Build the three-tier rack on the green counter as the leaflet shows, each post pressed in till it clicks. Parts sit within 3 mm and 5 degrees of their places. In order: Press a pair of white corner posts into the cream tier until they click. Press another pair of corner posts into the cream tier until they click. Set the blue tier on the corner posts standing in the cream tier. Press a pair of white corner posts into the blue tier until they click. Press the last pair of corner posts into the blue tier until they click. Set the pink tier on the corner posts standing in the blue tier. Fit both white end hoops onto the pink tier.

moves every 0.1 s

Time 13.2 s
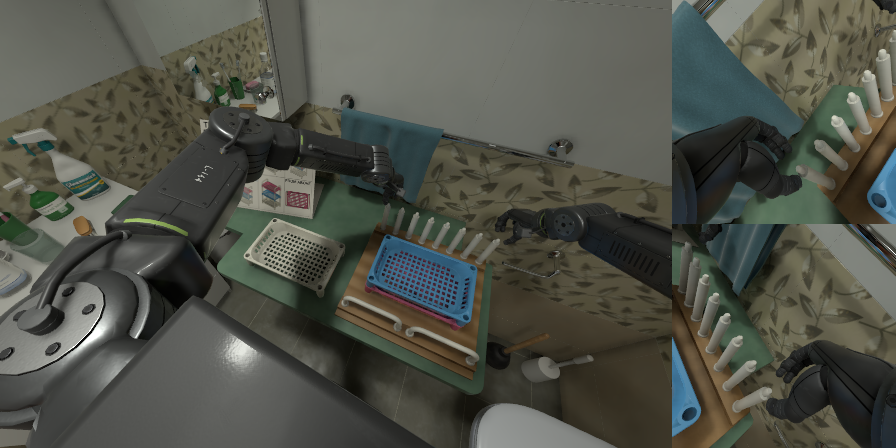C552 R613635346500600500503500600028t513519604i520560605m505560605r492533556l482533550e611561254 L541635379500600500434500425029t512482605i520440605m505440605r492466556l482467550e461560336 E528552

R498531499 L499532500
R498537499 L500538500
R498541498500500500500 L500541499
R498541498 L500541498
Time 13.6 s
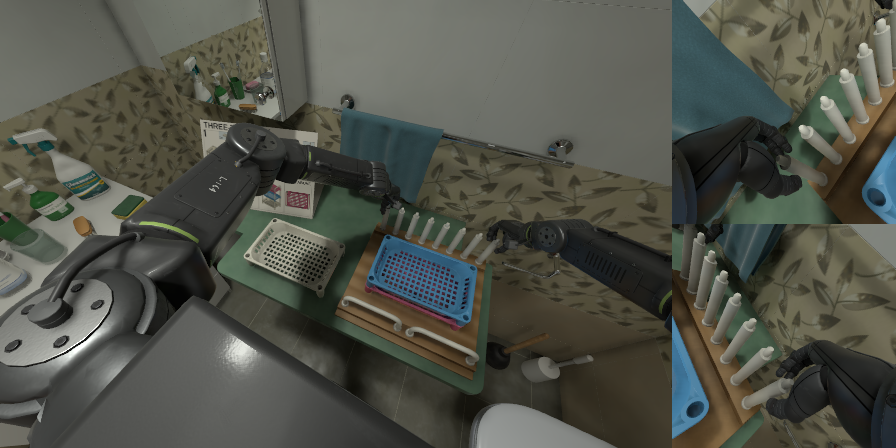C552 R612648346500600500502500600028t513519604i520560605m505560605r492533556l482533550e607569256 L541648379500600500434500425029t512482605i520440605m505440605r492466556l482467550e465567334 E528552

R499535498 L499535498
R499527498 L499528498
R499516498 L498516499
R499507498
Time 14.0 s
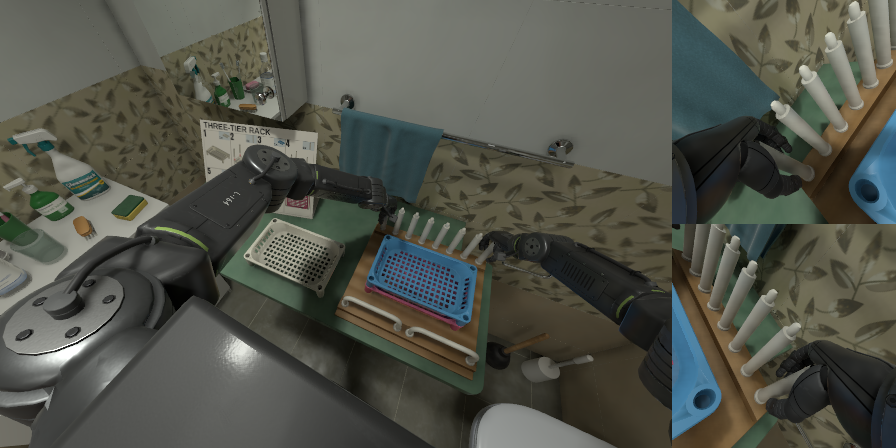C552 R612658346500600500502500600028t513519604i520560605m505560605r492533556l482533550e602578258 L541659379500600500434500425029t512482605i520440605m505440605r492466556l482467550e468575332 E528552

hold
R498502498 L499501498
L500501499
R499501498
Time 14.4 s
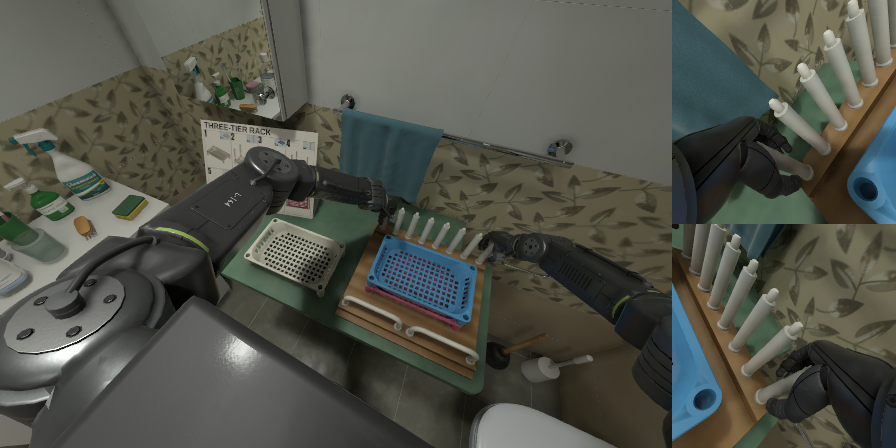C552 R613659346500600500502500600028t513519604i520560605m505560605r492533556l482533550e602579259 L541659380500600500434500425029t512482605i520440605m505440605r492466556l482467550e469575332 E528552

R499499498 L500498499
R499496498 L499496499
L499495499
hold
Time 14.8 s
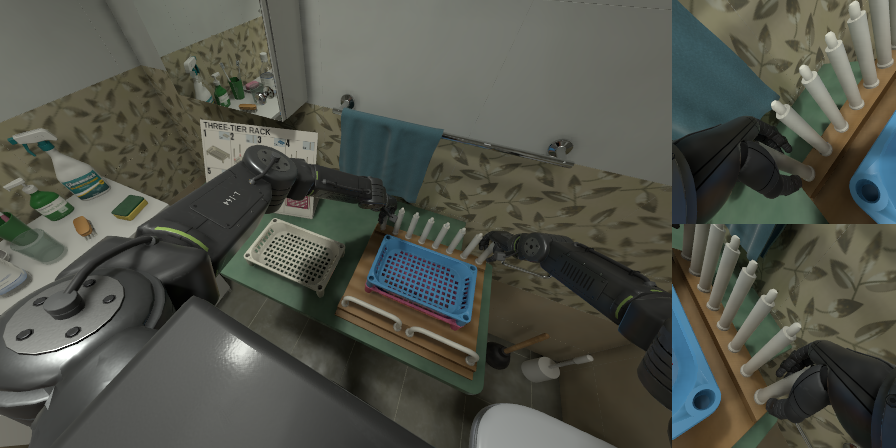C552 R612658346500600500502500600028t513519604i520560605m505560605r492533556l482533550e602578258 L541658379500600500434500425029t512482605i520440605m505440605r492466556l482467550e468575332 E528552

hold
hold
hold
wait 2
Rt500505500i500494500m500495500 Lt500494500i500505500m500505500
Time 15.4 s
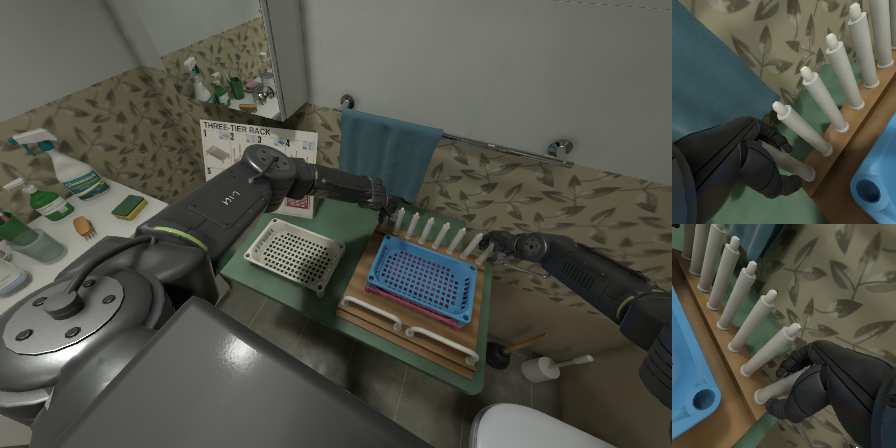C552 R612658346500600500502500600028t513519604i520560605m505560605r492533556l482533550e603578258 L541658379500600500434500425029t512482605i520440605m505440605r492466556l482467550e468574332 E528552

Rt500510500m500489500 Li500510500m500510500
Rt500504500i500494500m500495500 Lt500494500i500505500m500505500
Rt500504500i500494500m500495500 Lt500495500i500505500m500505500
Rt500504499i500497499m500497499 Lt500495500i500503500m500503500
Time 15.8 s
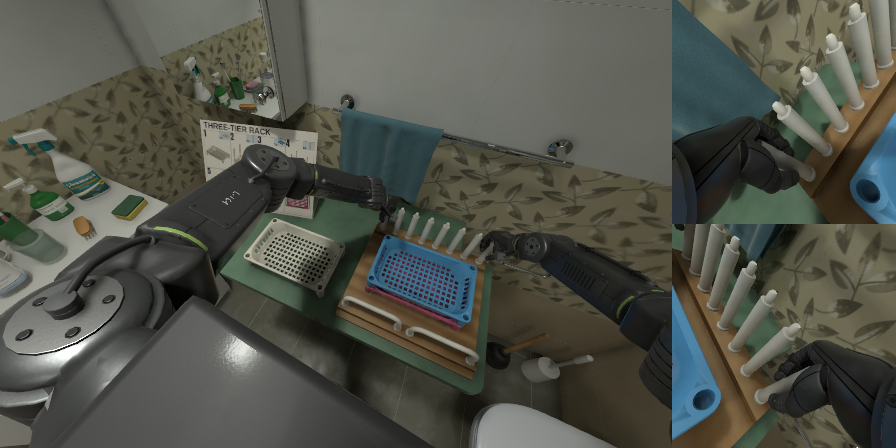C552 R612658346500600500502500600015t513525605i520552606m505553605r492533556l482533550e603578258 L541658379500600500434500425015t512475605i520447605m505447605r492466556l482467550e468574332 E528552

Rt501515495i499493497m500492497r500500498l500500499 Lt501490497i499506498m500505498r500500499l501500499
Rt502525489i498489495m499488494l500500498 Lt502479491i498510496m499509495r500500497l501500498
Rt503527488i498488495m499486493r500500497 Lt503475489i498512495m499511494
R498492498l501500498 L499494498t503476489l501500498
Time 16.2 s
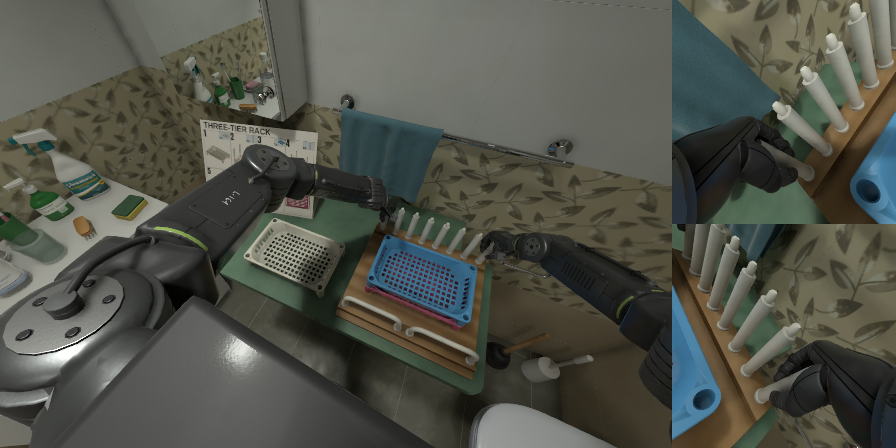C552 R612658346500600500502500600010t513528604i520550604m505551605r492533554l482533548e603578258 L541658379500600500434500425010t512472604i520450605m504450604r492466554l482467549e468574332 E528552

R499482499t502522490i498490496m500488494r500500498l501500498 L499484498t503475489i497513495m500512495r500500498l501500498e498488504
R499467499t501517494i499493498m500490496r500500498e512474497 L499468498t503475488m500512494r500500498
R499453498t501519492i499492497m500490495r500500498l500500498e516464496 L499453498r500500498l500500498
R498442498t501522491i498490497m500488495r500500498l500500498 L499442499t503477489r500500498l500500498
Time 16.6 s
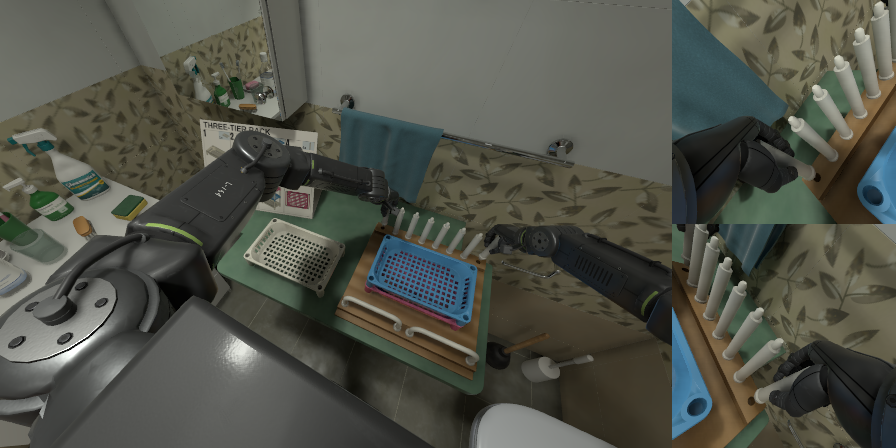C552 R612649346500600500502500600010t514528604i520550605m505551605r492533551l483533546e607570256 L541649379500600500434500425009t513471604i520449605m504449605r492466551l483467546e465568334 E528552

R498437497t501524489i498489496m500487494r500500498 L499437498t502478490i498513495m501511494r500500498
R492437498500498500500t502525488m499486493r500501498l500501498 L494437498m501511495r500500498l500500498
R481441500500497500500 L484442499499502500500t502479491i498512495m500511495r500499498
R465456502499495501500t502524489r500501499e501473501 L470457500499504500500l500499499
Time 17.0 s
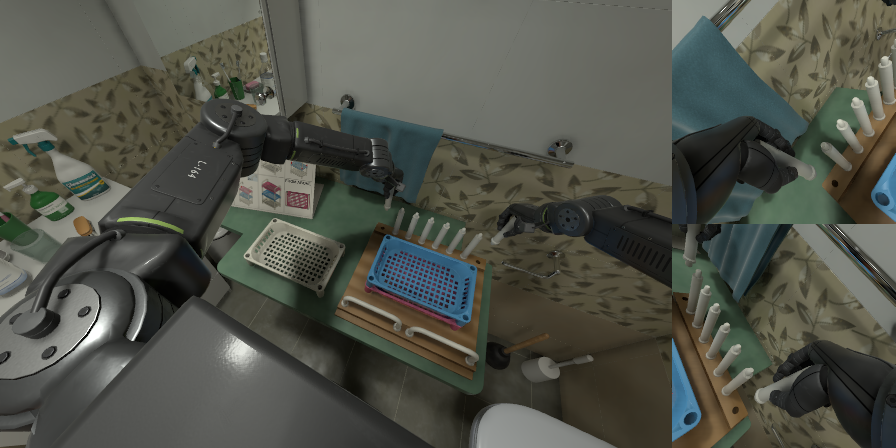C552 R610627346500600501501499600009t514529603i520549605m504551605r492534549l482534544e612556253 L539628379500600501434501425009t513471604i521450605m505449605r492466549l482467544e457556336 E528552

R449478503499492501500e493481510 L456478500499505500500t502480492i497511496m499511495r500499499e458484499
R439496504499490500500 L447496500499506500500e455494496
R435507505500490500500t501520492i498492497m501488494r500501499l500501499 L443507500499507500500e455499494
R435510505500490500500t501522491i498491497m501487494 L443511501500508500500m501510495r499499499l500499499e455502491
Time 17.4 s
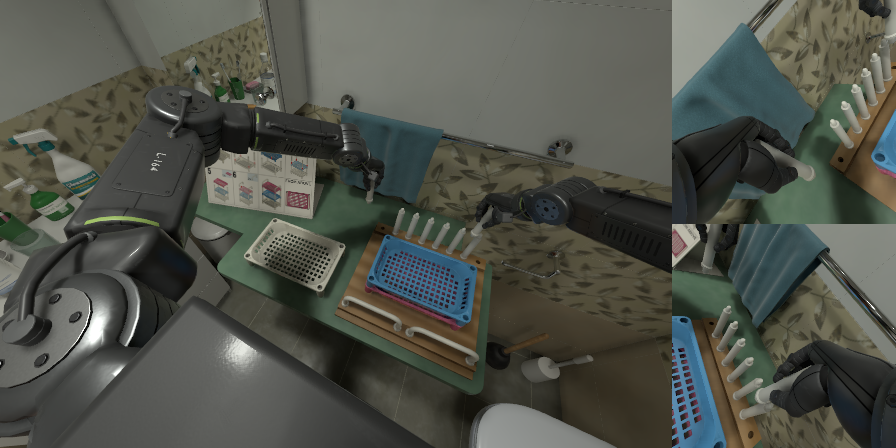C552 R591623348500600500491500600009t514529604i520549605m504551605r492534548l482534543e610550257 L523623380500600500428500430009t512472604i520450605m504450605r492465548l482466544e441552335 E528552

R435512504500490500500t500519492i498493497m501488494 L444512500500507500500t502481492
R436512504500490500500t500515495i498495498m501491496r499501499 L444512500500507501500i498510496
R436512504500490501500t499514495 L444512499500507501500r500499499
R436512504500490501500e473510525 L445512500500507500500
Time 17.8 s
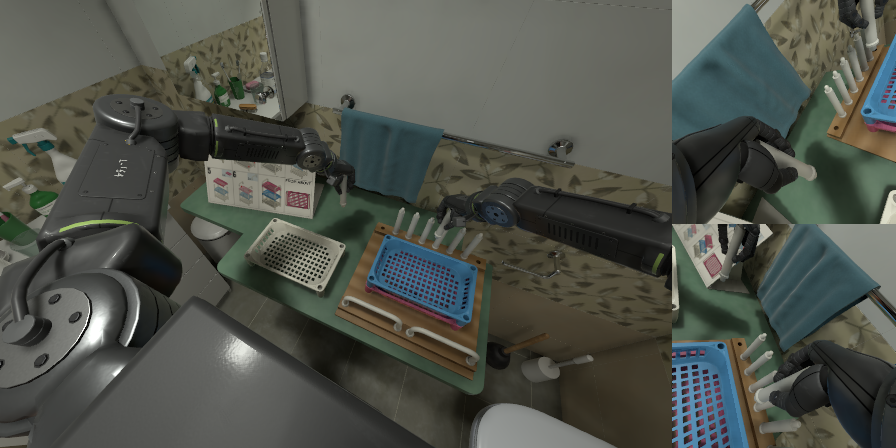C552 R569627350500600500479500598010t513528604i520550605m505551605r491536547l482535542e602552265 L503627380500600501422500437010t512472604i521450605m506449605r491464547l482465543e426553330 E528552

R436512504500490501500i499495498r500501500e470508525 L445512499499507500500t502479492i497511496m499510495
R438512503500490500500t501517494i499494498m499490496 L446512499499507500500
R440512503501490500500t501519493i499493498m499489495 L448512499500507501500
R443512503501491500500t501518493i499494498 L450512500500507500500
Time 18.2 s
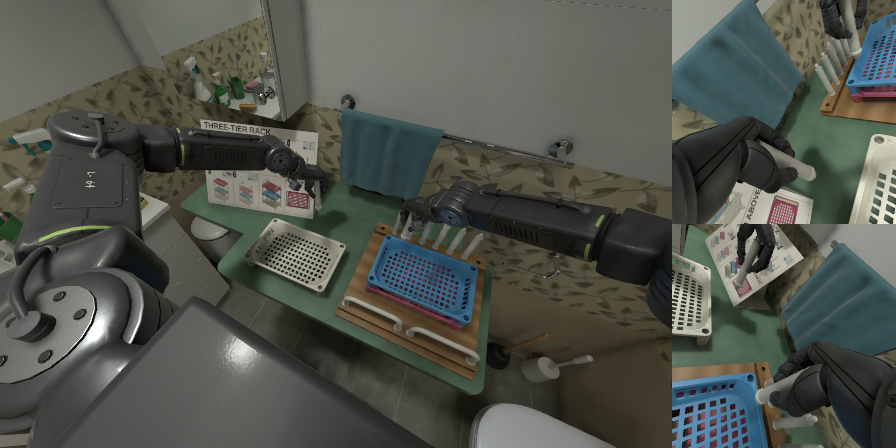C552 R547632352500600499467501594010t513528604i520549605m505552605r492536547l482535542e592556273 L484632380500600500417500444009t512472604i520450605m505449605r491464547l482465543e414555323 E528552

R443512503501491501500 L451511500500506500500
R444511504500491501500t501520492i498492497m500488494e462515519 L451511499500506500500
R443511504500491500500t502523490i498491496m500487493e461520516 L451511499500506501500t503481492i498510496
R444511503501491500500t502525489i498490496m499485493e462528512 L452512499500507501500
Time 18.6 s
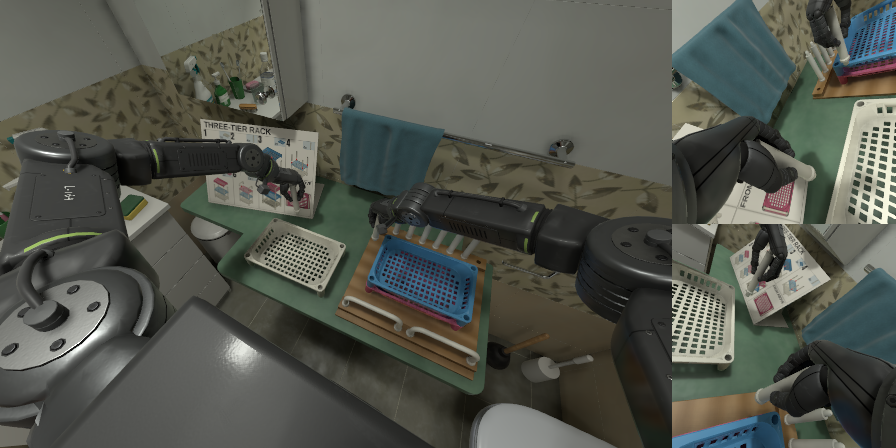C552 R527636354500600499456501590010t513528604i519549605m505552605r492536547l482535542e580561279 L467636381500600500413500450009t512472604i520450605m505449605r491464547l482465543e407558317 E528552

R444511503501492500500t502526488e462538506 L453511500500507500500
R451510502501493501500e464536504 L458510500501506500500
R461509501501494500500t502525488e467532502 L466507499501505500500t503479492i497511496
R474506501501496500500e476521500 L477504499
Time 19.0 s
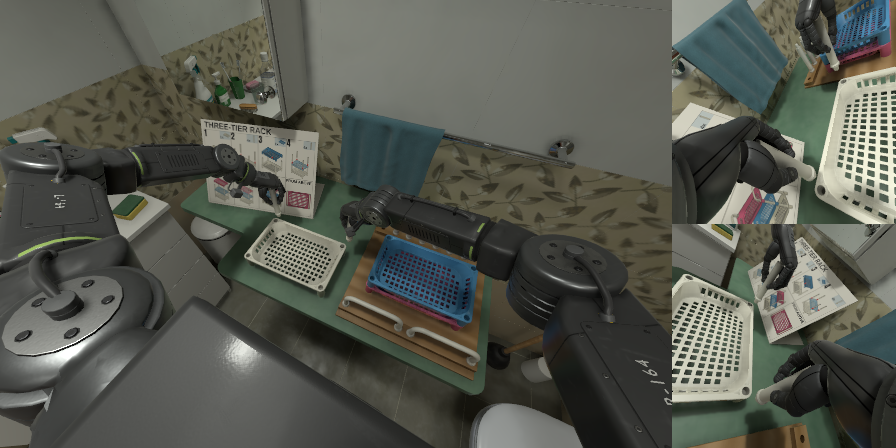C552 R509640355500600499448501586009t513529604i519549604m502551605r492536547l482535542e568572281 L452640381501600500410501457009t512472604i520450605m505449605r491464547l482465543e403560314 E528552

Rt501524489e486512499 L488501499500501501500
R496500499t501520492i499492497m502487494
Rt500515494i499495498m502490495
Rm502490495 L501499498
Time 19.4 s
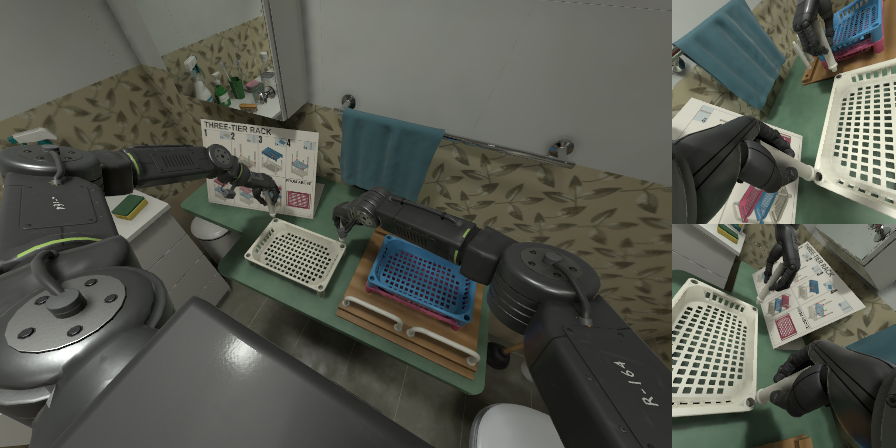C552 R506641356500600500447500585009t513528604i519549605m504551605r492536547l482535542e565575281 L448641381500600500410500457010t512472604i520450605m505449605r491464547l482465543e403560313 E528552

Rt499514495i499496499m501491496 Lt502481492
Ri499495498
Rt500517494i499494498m500489495
R502499497t500519493i499493498 L501499498
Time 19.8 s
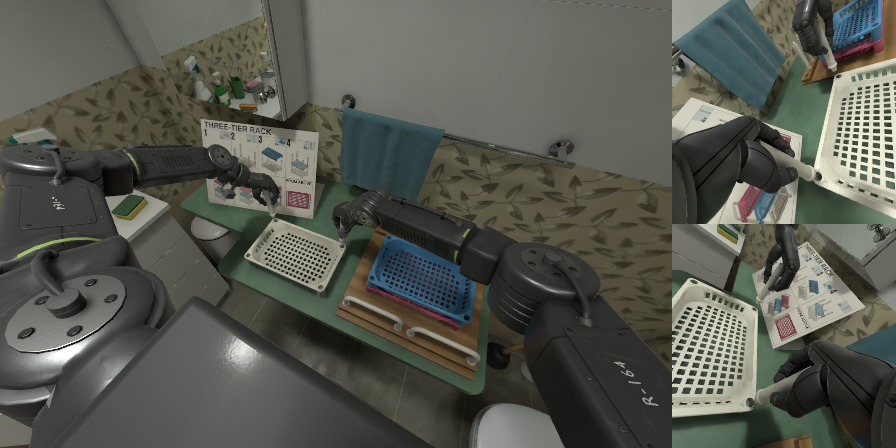C552 R505641356500600500447500585010t512528604i519549604m505551605r492536547l482535542e565575281 L448641381500600500410500457010t512472604i520450605m505450605r491464547l482465543e403560313 E528552

Rt501520492 L502498498
Rm500488494 Lt503480492
Rt501520492
hold
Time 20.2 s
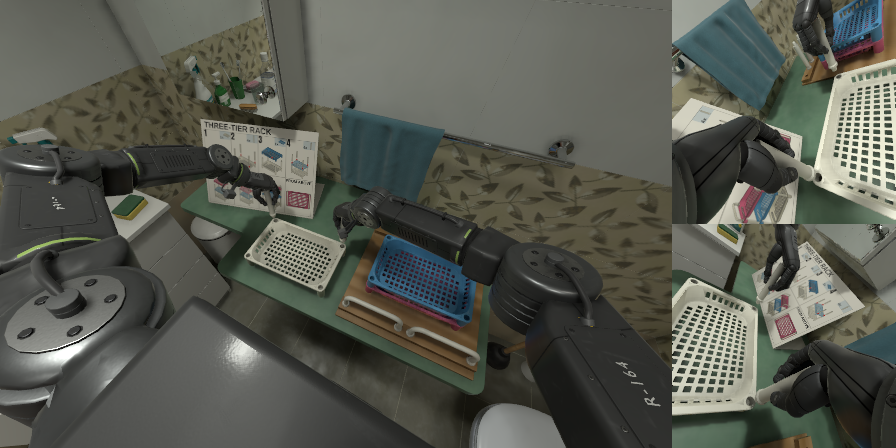C552 R506641355500600500447500585010t512528604i520549605m505551605r492536547l482535542e565575281 L449641381500600500410500457010t512472604i520450605m505450605r491464547l482465543e403560313 E528552

hold
R499506498499500500500e493509499 L501506498
R498513498e489516497 L501513499501500499500
R498518498499500499500t502521492i499493497e486521495 L501518499
